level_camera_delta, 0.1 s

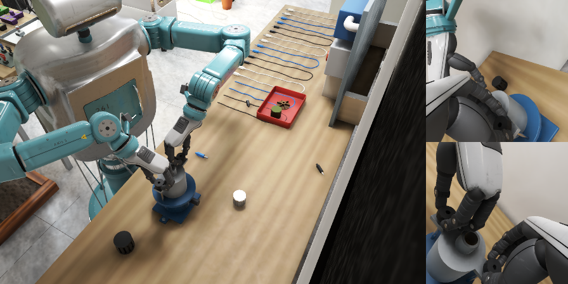R -171 745 549, 0 100 1, 94 1 -35, 18, tips 14 30 124, 21 62 125, 4 63 125. L -120 745 641, 1 100 0, 67 0 74, 18, tips 15 -29 124, 22 -62 125, 4 -62 125. Camera 920, -2 73 68, 100 3 0

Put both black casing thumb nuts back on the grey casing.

R502502499499554501485t502510498i499493498m500496499 L500502501500554500485t501489497i499506498m500503499
